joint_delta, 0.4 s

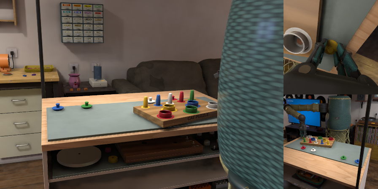R joints 94 87 75 136 82 82 -120, 467 -403 43, 0 0 -100, -18 -98 0, 32. Torso joints 603. Camera -240 675 380, 76 -61 -24, -62 -79 2

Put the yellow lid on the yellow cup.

R499500499499499499500468
